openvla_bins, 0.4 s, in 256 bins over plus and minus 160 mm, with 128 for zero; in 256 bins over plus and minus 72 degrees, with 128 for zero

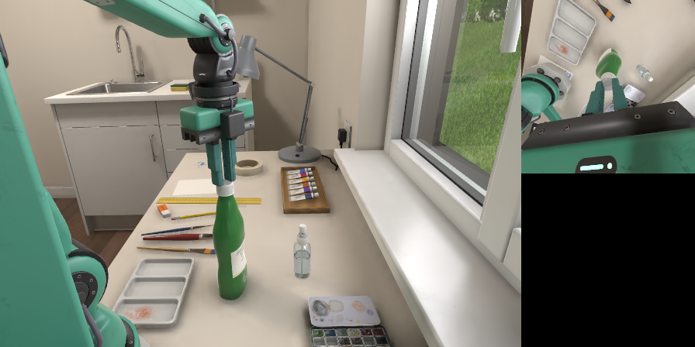R -62 4 567, 4 92 39, 71 -30 63, 15. Camera 461, -4 -92 -39

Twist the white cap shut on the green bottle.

129 123 127 128 129 128 36
